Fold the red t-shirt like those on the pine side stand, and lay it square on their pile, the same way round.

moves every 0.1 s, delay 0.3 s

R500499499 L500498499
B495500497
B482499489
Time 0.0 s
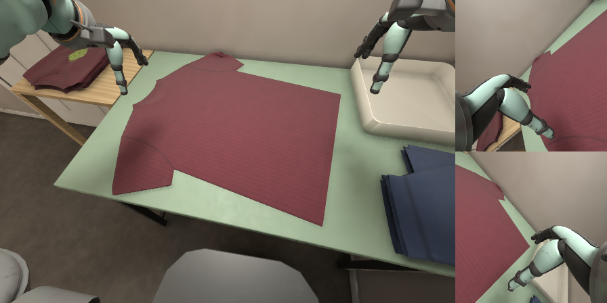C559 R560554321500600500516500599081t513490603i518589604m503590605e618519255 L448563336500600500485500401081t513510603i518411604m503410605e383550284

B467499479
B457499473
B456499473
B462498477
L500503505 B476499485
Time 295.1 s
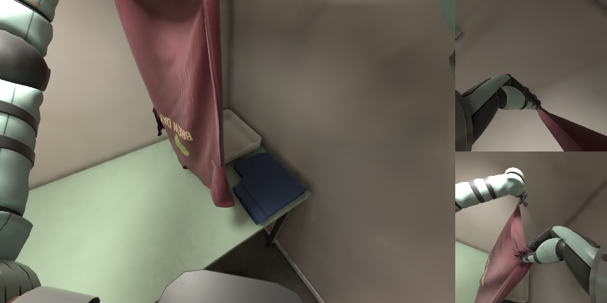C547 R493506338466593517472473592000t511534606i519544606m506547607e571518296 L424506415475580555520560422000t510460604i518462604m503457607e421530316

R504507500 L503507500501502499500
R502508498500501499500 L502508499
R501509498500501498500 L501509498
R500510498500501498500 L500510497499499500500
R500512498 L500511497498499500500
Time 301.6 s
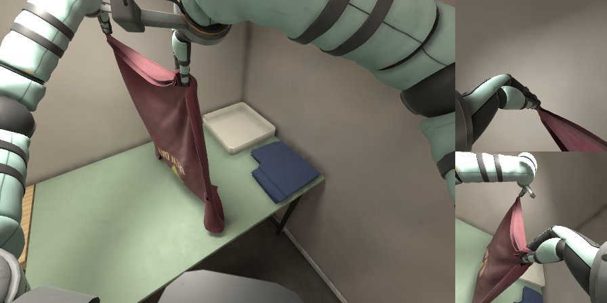C547 R481540330478596515474479594000t511534606i519544606m506547607e568528301 L413540406476588541530547417000t510460604i518462604m503457607e404551311

hold
hold
hold
hold
hold
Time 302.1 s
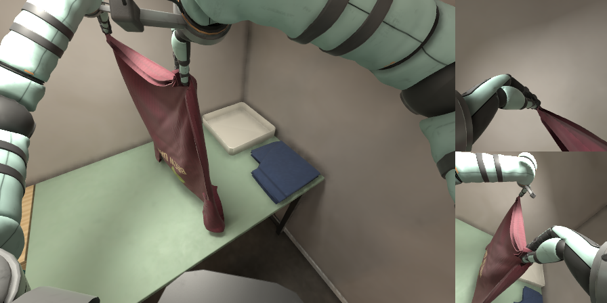C547 R481540330478596515474479594000t511534606i519544606m506547607e568528301 L413540406476588541530547417000t510460604i518462604m503457607e403551311

hold
hold
hold
hold
hold
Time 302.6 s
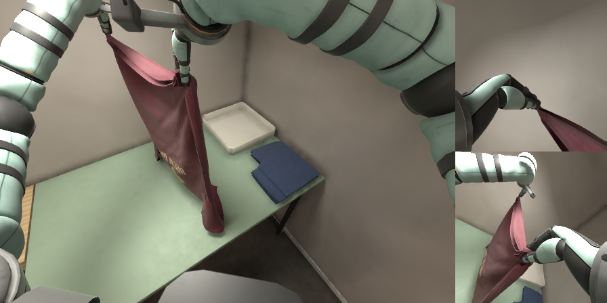C547 R481540330478596515474479594000t511534606i519544606m506547607e567528300 L413540406476588541530547417000t510460604i518462604m503457607e403551311

hold
hold
hold
hold
hold
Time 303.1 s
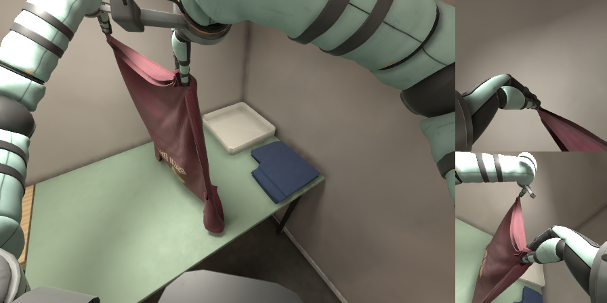C547 R481540330478596515474479594000t511534606i519544606m506547607e567528300 L413540406476588541530547417000t510460604i518462604m503457607e403551311

hold
hold
hold
hold
hold
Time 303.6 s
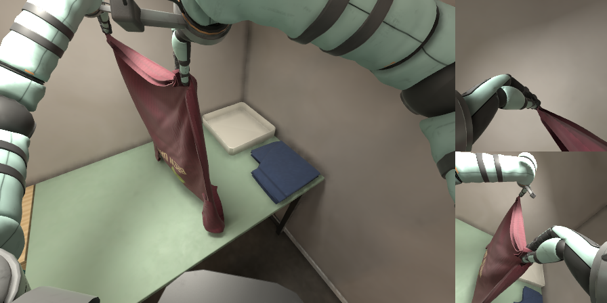C547 R481540330478596515474479594000t511534606i519544606m506547607e568528300 L413540406476588541530547417000t510460604i518462604m503457607e403551311

hold
hold
R501499498 L501499498
R501503499e502498498 L501503498e503509503
R501509499e504499497 L501509498e505518505
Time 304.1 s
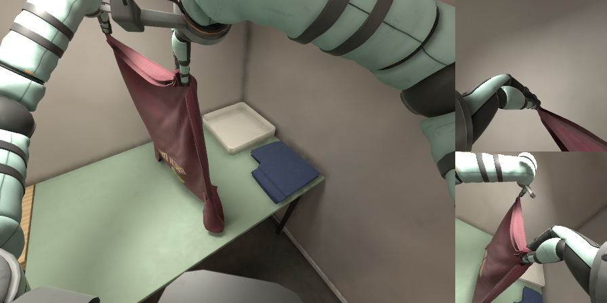C547 R481540330478596515474479594000t511534606i519544606m506547607e567528300 L413540406476588541530547417000t510460604i518462604m503457607e403551311

R502515499e504505497 L502515499e506525506
R502519499e504509498 L502519500e506528506
R502524499e504512499 L501525499e504532505
R501520499e502512500 L501521499e503527504
R501516498e501512500 L501515498e503522505
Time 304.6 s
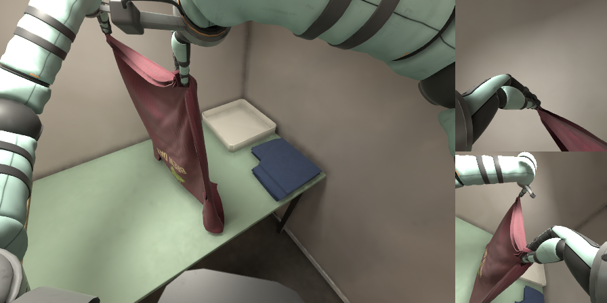C548 R481541329478596515474479594000t511534606i519544606m506547607e569523299 L413541406476588541530547417000t510460604i518462604m503457607e404552311

R501516497e501513501 L501515498e503522505
R501515498e501514501 L501516498e503522505
R501514499499500500500e500513501 L502514498e503521505
R502517499e501514502 L502516498499500500500e503523506
R502518499e501515502 L501518499e503525506
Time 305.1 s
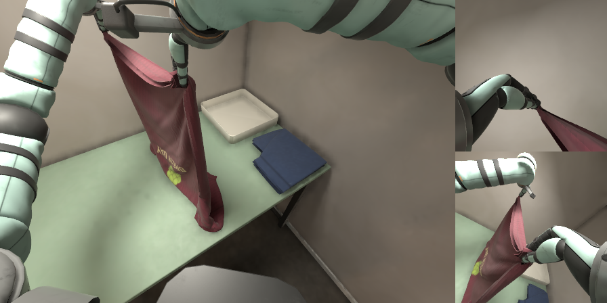C549 R480542326478596515474479594000t511534606i519544606m506547607e570519295 L412542403476588541530547417000t510460604i518462604m503457607e405556310

R501518498e500516503 L501518499e503527506
R501518498e500515503 L501517498e503527506
R501518498e501514502 L501518498e503527506
R501518498e501515502 L501518498e503527507
R501519498e501516503 L501518498e504528508
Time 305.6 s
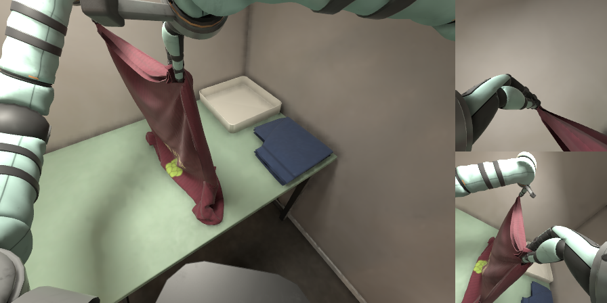C551 R480540322478597514474480594000t511534606i519544606m506547607e570514291 L412541398476588540530546416000t510460604i518462604m503457607e405558308

R501518498e500514502 L501517498e505529508
R501515497e500512501 L502514498e506527509
R501510497501500500500e500509500 L501508497501500500500e508523510
R501503496e500502498 L500502496e508515508
Re500498498 L501497496e506506504
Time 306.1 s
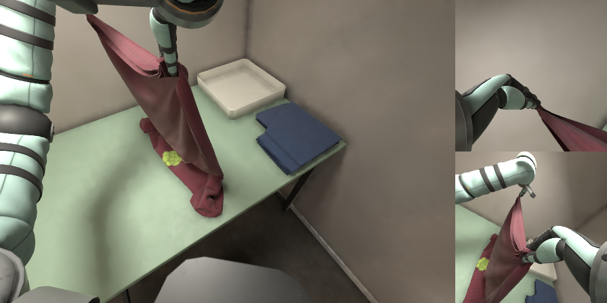C554 R479538316478596514474480594000t511534606i519544606m506547607e569508286 L411538392476588540530546416000t510460604i518462604m503457607e405560306

hold
R501499498
hold
hold
B497503500
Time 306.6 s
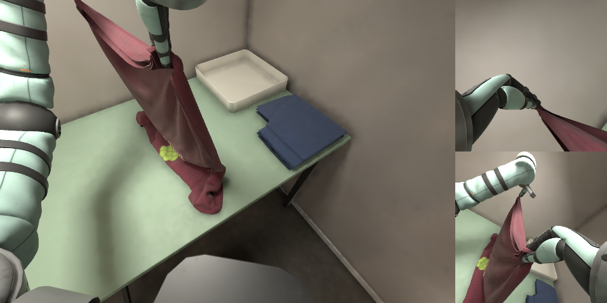C555 R478535312478596515474479594000t511534606i519544606m506547607e569504283 L410534389476588541530547417000t510460604i518462604m503457607e408562307

B490509500
B480517500
B470526500
B462533500
B458536500
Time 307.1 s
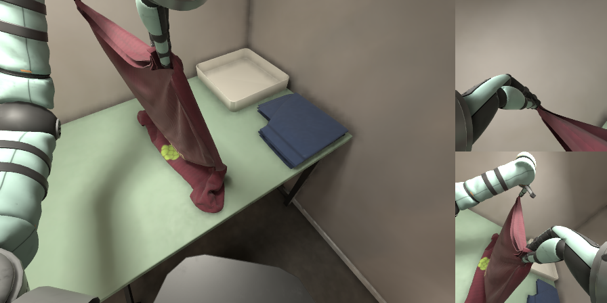C555 R478535312478596515474479594000t511534606i519544606m506547607e568504282 L410535388476588541530547417000t510460604i518462604m503457607e407562305

B456538500
B457537500
B461533500
B468527501
B477520501
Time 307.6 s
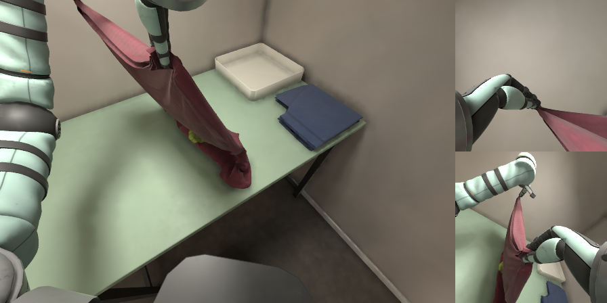C555 R478535312478596516474479594000t511534606i519544606m506547607e569504283 L410535389476588541530547417000t510460604i518462604m503457607e408562307

B487512500
hold
hold
hold
hold
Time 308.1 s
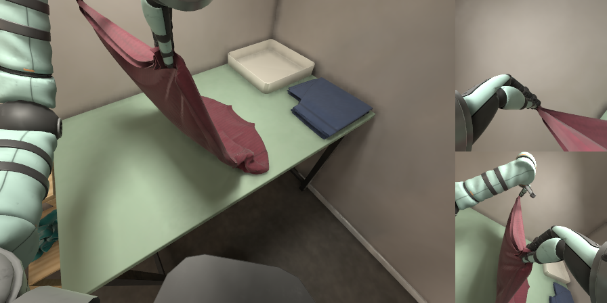C555 R479535313478596516474479594000t511534606i519544606m506547607e571505285 L411535390477588541530547417000t510460604i518462604m503457607e410562308

hold
hold
hold
hold
hold
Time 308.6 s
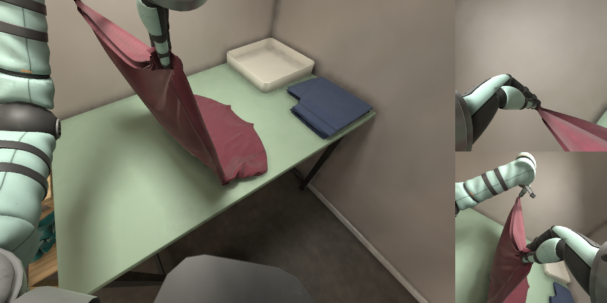C555 R478535312478596515474479594000t511534606i519544606m506547607e569504283 L410535389476588541530547417000t510460604i518462604m503457607e408562306

hold
hold
hold
hold
hold
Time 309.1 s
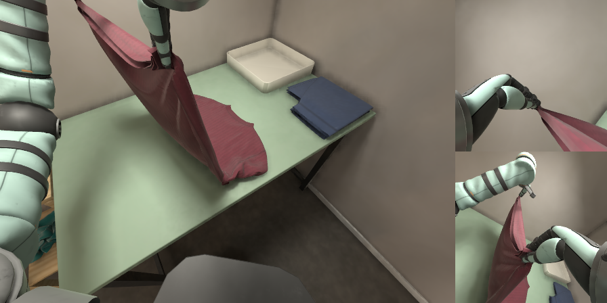C555 R478535313478596515474479594000t511534606i519544606m506547607e569504282 L410535389476588541530547417000t510460604i518462604m503457607e408562306

hold
hold
hold
hold
hold
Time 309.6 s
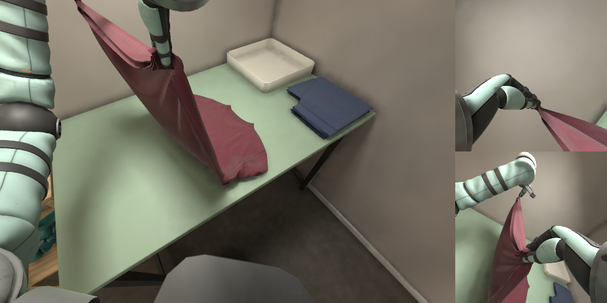C555 R478535313478596515474479594000t511534606i519544606m506547607e569504283 L410535389476588541530547417000t510460604i518462604m503457607e408562306

hold
hold
hold
hold
hold
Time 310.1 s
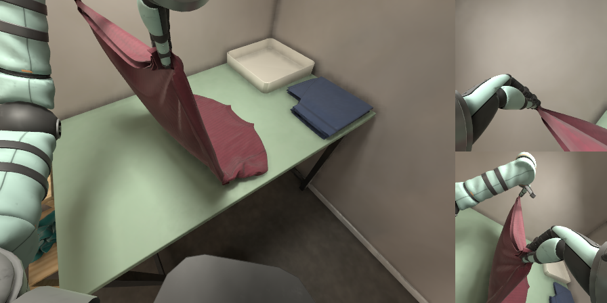C555 R478535313478596515474479594000t511534606i519544606m506547607e569504283 L410535389476588541530547417000t510460604i518462604m503457607e408562306

hold
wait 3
R502498499 L502498499 B499501500
R503498500 L503498500 B498501500
R503498501 L503498500 B497502500
R505498502 L505497501 B496503500
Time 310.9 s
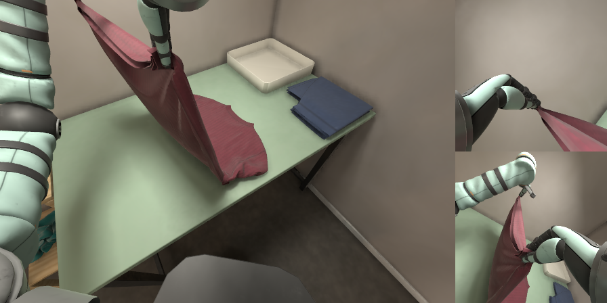C555 R478535313478596515474479594000t511534606i519544606m506547607e569504283 L410535389476588541530547417000t510460604i518462604m503457607e408562306

R506499503 L506498503 B495504500
R506499503 L507498504 B494505500
R507499504 L507498505 B493506500
R509498506 L508498505 B491506500
R510498506 L509498506 B490507500
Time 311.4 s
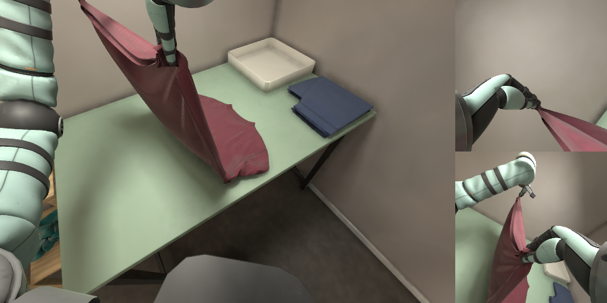C555 R480535314478596515474479594000t511534606i519544606m506547607e570505283 L412535390476588541530547417000t510460604i518462604m503457607e409562307

R510498506 L511497506 B490508500
R510498507 L511497507 B490508500
R511499509 L511499508 B489508500
R512499510 L512498509 B488509500
R513498509 L512498509 B488510500
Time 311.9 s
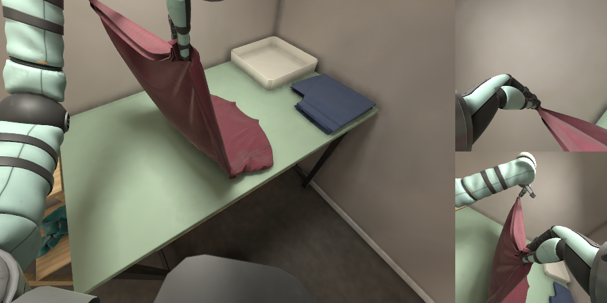C555 R484535318478596515474479594000t511534606i519544606m506547607e574507284 L416535395476588541530547417000t510460604i518462604m503457607e413560309

R512497508 L512497508 B488510500
R512498509 L512498509 B487509500
R513499510 L513498509 B487509500
R513498509 L514497509 B487510500
R513499510 L513497509 B487510500
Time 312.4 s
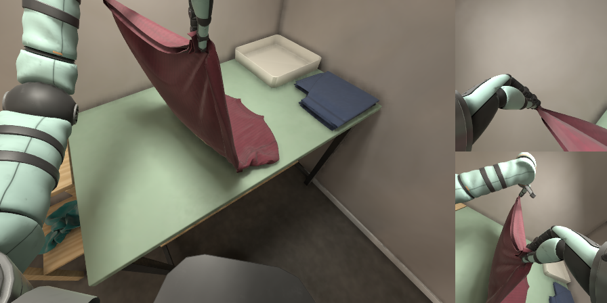C555 R490535324478596515474479594000t511534606i519544606m506547607e579510284 L422535401476588541530547417000t510460604i518462604m503457607e419556312

R512499510 L512499509 B487510500
R512498509 L512499508 B488509500
R512498508 L511497508 B488509500
R512498508 L512498508 B489509500
R510498508 L511497507 B490508500
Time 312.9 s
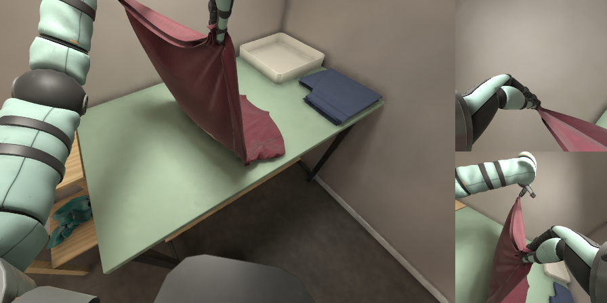C555 R497535331478596515474479594000t511534606i519544606m506547607e584514284 L429535407476588541530546417000t510460604i518462604m503457607e425552314

R509499507 L510498507 B490507500
R510499506 L509499506 B490507500
R509498505 L508497504 B492507500
R507498505 L507498504 B493506500
R506499505 L506499504 B493505500
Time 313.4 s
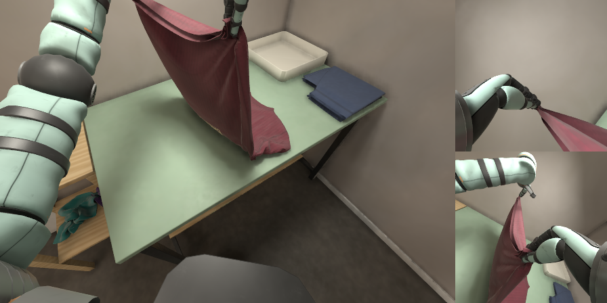C555 R502535336478596515474479594000t511534606i519544606m506547607e587516284 L435535412476588541530546417000t510460604i518462604m503457607e432547315

R506499503 L506499503 B494504500
R505498501 L505497501 B496503500
R504498501 L504497500 B497502500
hold
hold
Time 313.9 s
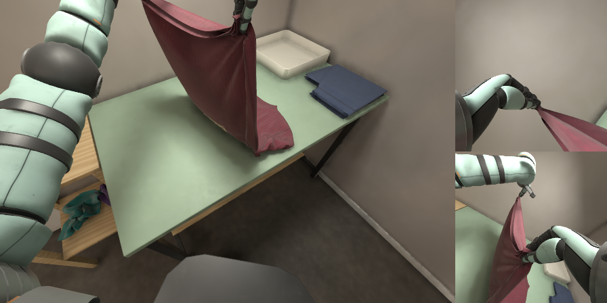C555 R506535339478596515474479594000t511534606i519544606m506547607e589518284 L438535416476588541530547417000t510460604i518462604m503457607e436543315

hold
R498502496 L498502496
R494505493 L495505493
R492507492500500499500 L492507491500500499500
R492507492 L491507491
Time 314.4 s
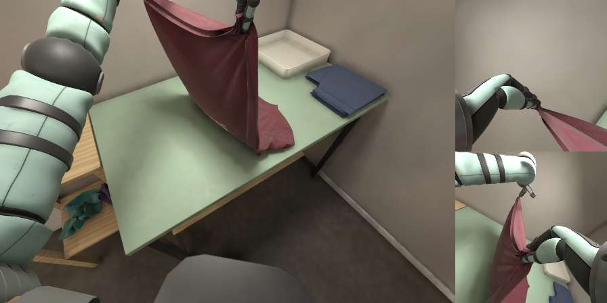C555 R507535340478596515474479594000t511534606i519544606m506547607e589518284 L439535416476588541530547417000t510460604i518462604m503457607e437541315

R491508491 L491508491499500499500
R491509490500501499500 L492510490
R491510490 L491510490
R489511490 L490510490499500499500
R488512489499500499500 L490511489499501499500
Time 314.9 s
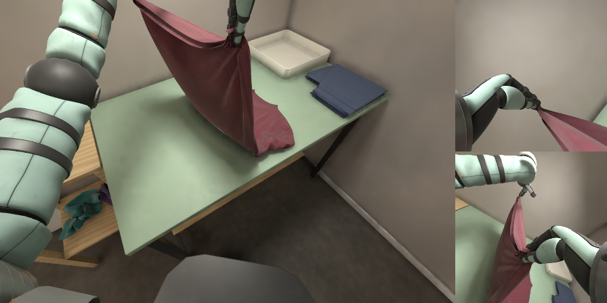C555 R503540336479597515474479594000t511534606i519544606m506547607e588519285 L435540413477589541530546416000t510460604i518462604m503457607e431550315

R489512488 L489512489
R488512488500501499500 L488513489499500499500
R488513488500501499500 L489513488
R488513488 L489513488499500499500
R487513487500500499500 L488513488
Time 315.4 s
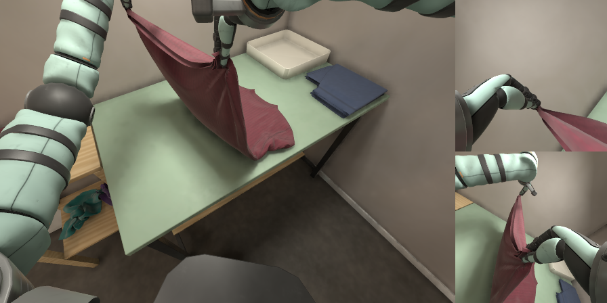C555 R496547331481597515474481595000t511534606i519544606m506547607e584519286 L429547408479589540530545416000t510460604i518462604m503457607e423559313

R487514487 L488513488500500499500
R487514487499501499500 L488513488499501498500
R487514487499501499500 L488514488
R487514487500500499500 L488514488
R487514487500500499500 L488514488499500499500e485511489
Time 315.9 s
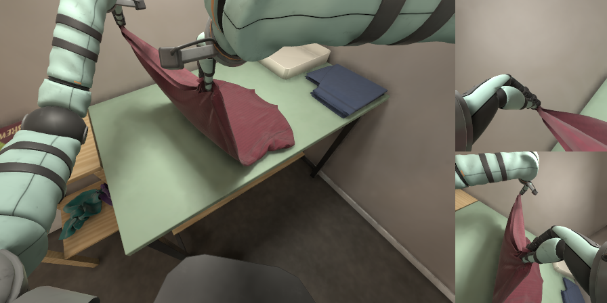C555 R489555325483597515475481595000t511534606i519544606m506547607e577519289 L422555402480590539530543415000t510460604i518462604m503457607e416569308

R487514487 L488514488
R487514487500501499500 L488514488499500499500
R488513488500501499500 L488513488
R488513488 L488513488499500499500
R488513488499500499500 L489513489
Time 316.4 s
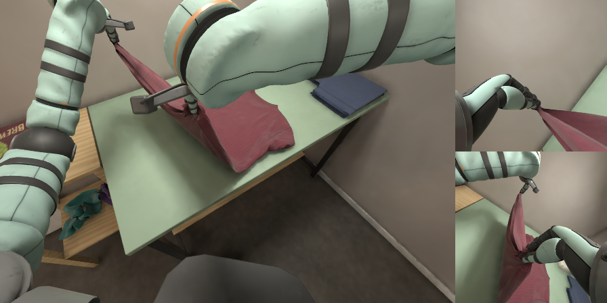C555 R481564319485598514475482595000t511534606i519544606m506547607e569519291 L415564396483591538530542414000t510460604i518462604m503457607e407576302

R489513488 L489512489499500499500
R489512488500501499500 L490511489
R489511489 L490511490500501499500
R490511490500500499500 L490511490
R491511490 L491510491499500499500
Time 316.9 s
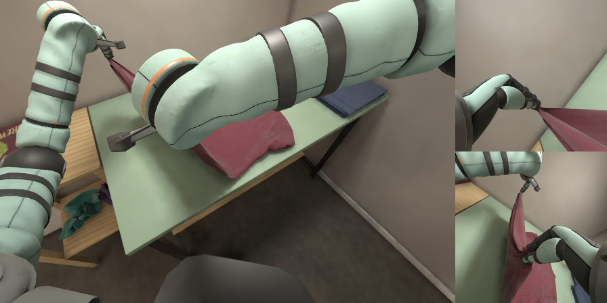C555 R474573313487598514476484596000t511534606i519544606m506547607e559521292 L408573391484592537531540414000t510460604i518462604m503457607e401582295

R491510490 L492509491
R492509491500501499500 L493508492499500499500
R493508492 L493507492
R493506492 L494507493
R494505493 L495505494500500499500
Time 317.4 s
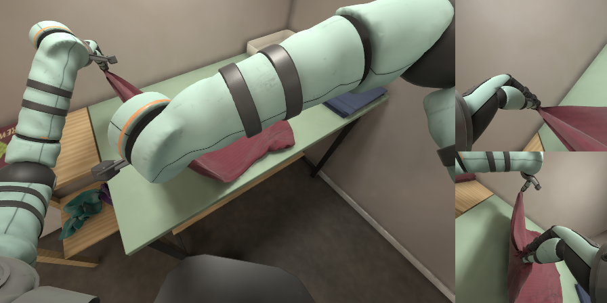C555 R468580308488598514476484596000t511534606i519544606m506547607e550522293 L402580386486592536531539413000t510460604i518462604m503457607e396586289

R498503496 L497502496
hold
hold
hold
hold
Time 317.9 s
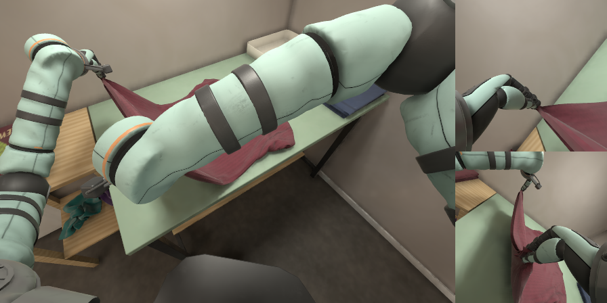C555 R464584305489598514477484596000t511534606i519544606m506547607e545523292 L399584383488593535531538413000t510460604i518462604m503457607e394588285

R500498498 L501498498
hold
hold
hold
hold
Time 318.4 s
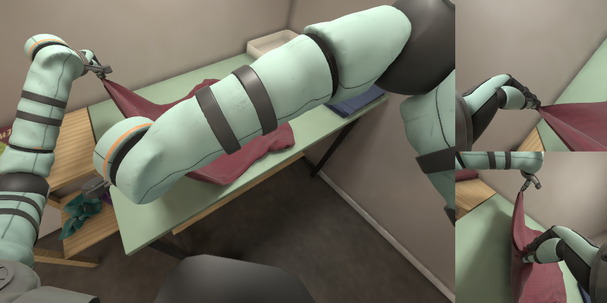C555 R464584305489598514477484596000t511534606i519544606m506547607e545523292 L399584383488593535531537413000t510460604i518462604m503457607e394588285

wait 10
R502498499 L502498500 B500500501
R503498500 L504498501500501500500 B499500502
R504499501499501500500 L507498503 B499500504
R506499501500502500500 L510497504500501500500 B499500507
R507498502500502500500 L512497505500502500500 B499501509
R508498502500502500500 L514498507500502500500 B498501510
R509498503500503500500 L516498509501502500500 B498500512
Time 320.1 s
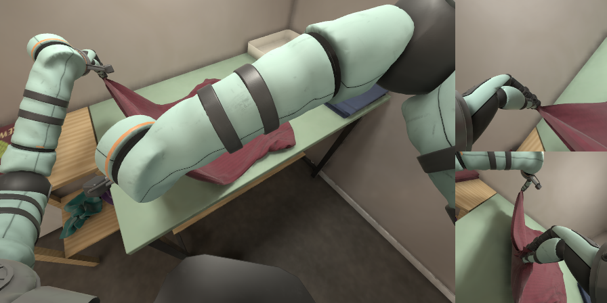C555 R465584305489599513478485596000t511534606i519544606m506547607e546523292 L400584384488593535530537412000t510460604i518462604m503457607e394588286

R511498503500503500500 L519497509501503500500 B498500514
R513498504500503500500 L521497510500504500500 B498500515
R514499505500504499500 L523498511500504500500 B497501517
R514499504500504499500 L525498512500504500500 B497501518
R514498504500504500500 L525498512500504499500 B497500519
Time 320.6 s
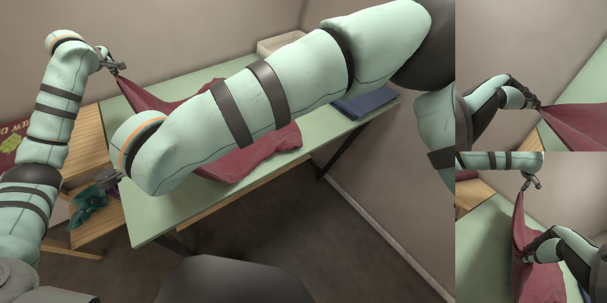C555 R470584308490599514482484597000t511534606i519544606m506547607e549523292 L409584389489593536526538411000t510460604i518462604m503457607e399588291

R515498505500504500500 L528498513501504499500 B497500521
R518498505500504500500 L531497513501504500500 B497501522
R518499504500505500500 L531498513500504500500 B497501522
R517499505500505500500 L531498513500505500500 B497501522
R518498505500505500500 L532498512500505500500 B496501523
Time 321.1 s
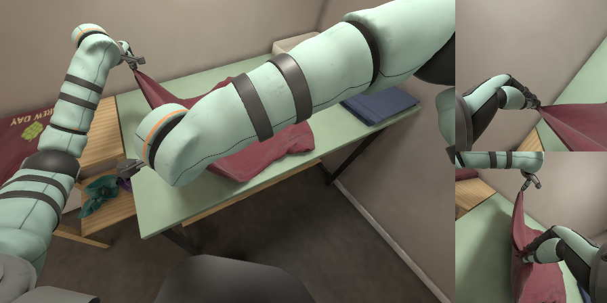C555 R477584311492599515489485598000t511534606i519544606m506547607e554521292 L422584397492593537520537409000t510460604i518462604m503457607e407586298

R519498504500505500500 L533498512500505500500 B496500523
R518498503500505499500 L533497511501505500500 B496500523
R519498503500505499500 L534496510501505500500 B497501523
R519498503500505500500 L534498510500505500500 B497501523
R517499503500504500500 L532499510500504499500 B496501523
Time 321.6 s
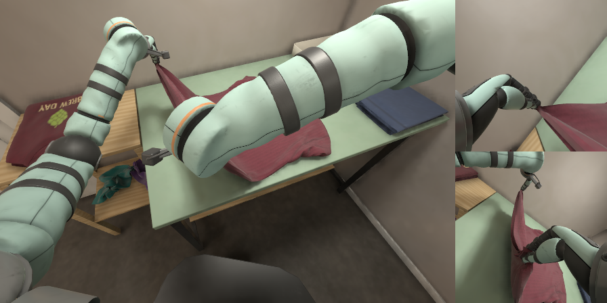C555 R487584314493599515498485599000t511534606i519544606m506547607e561520292 L440584405495593537511537408000t510460604i518462604m503457607e419582305

R517499503500504500500 L532498508501504499500 B496501522
R517498501500504500500 L530497506501504500500 B497500521
R517498501500504500500e513503499 L530497506500504500500e519486507 B497500520
R517499502500504500500e512503499 L529497506500504500500 B497501519
R514499501500504500500e510502499 L526498505500504500500 B497501518
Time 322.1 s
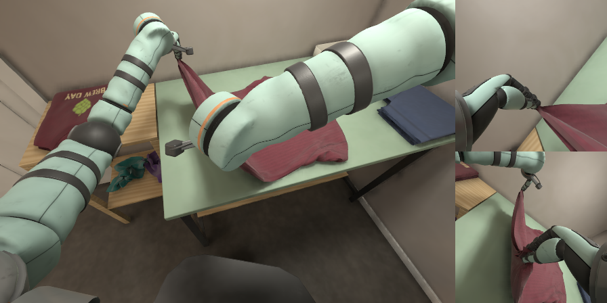C555 R497584317494599516507485599000t511534606i519544606m506547607e568518290 L458584411499593538503538407000t510460604i518462604m503457607e430578309

R512498500500504499500 L524498503500504499500 B498500516
R511498499500503499500 L521498502500503499500 B498500514
R511499500500503500500 L520498502500502500500 B498500513
R510499500 L517497501501502500500 B498500512
R508498499500502500500 L514498500501502500500 B498501510
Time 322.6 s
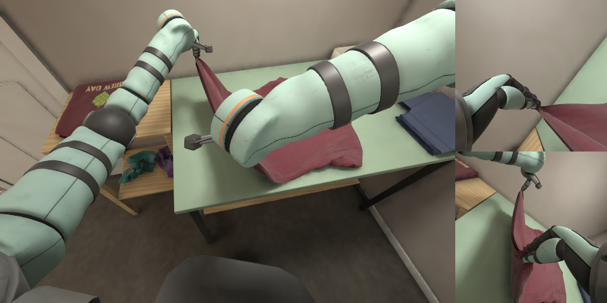C555 R505584318496599516514485598000t511534606i519544606m506547607e573518290 L473584415502593537496537407000t510460604i518462604m503457607e440572313

R506498499 L511498500500502500500 B499501508
R504498499500501500500 L508498500 B499500506
R503499499 L506498500 B499500504
hold
hold
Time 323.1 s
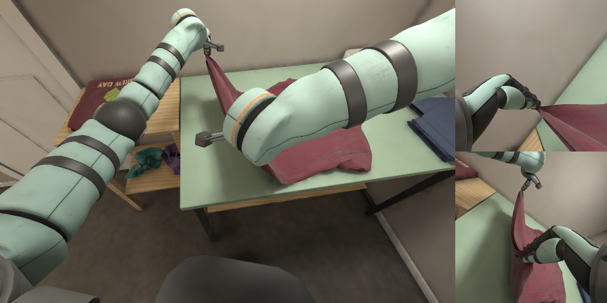C555 R509584318496599516518485597000t511534606i519544606m506547607e576518289 L482584417503593537493538408000t510460604i518462604m503457607e446568314

hold
R497501498 L497501497
R494504497 L494504496
R492506497499499500500 L492505496499499500500
R491507497 L491506496
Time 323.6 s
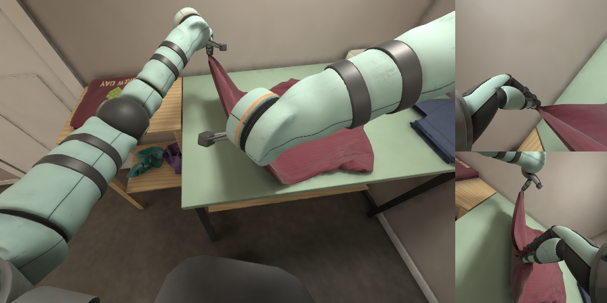C555 R510584318496599516519485597000t511534606i519544606m506547607e577518288 L483584417503593537492537408000t510460604i518462604m503457607e448567314

R490508496499499500500 L491508495499499500500
R489508496499499500500 L491508495499499500500
R489509496499499500500 L490508496499498500500
R489510495499499500500 L489509496
R488510495499499500500 L489511495499499500500
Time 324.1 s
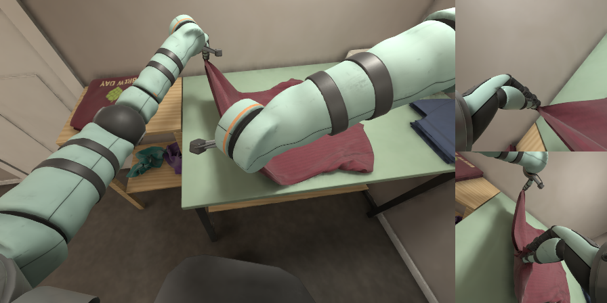C555 R506588317496599515517486598000t511534606i519544606m506547607e572520290 L479588416502593536493536407000t510460604i518462604m503457607e444571313

R488511495499499500500 L488511494499499500500
R488512495499499500500 L488511494499499500500
R487512496499499499500 L488512495499499500500
R487513496499498499500 L488513495498499500500
R487513495499498500500 L488513495498498500500
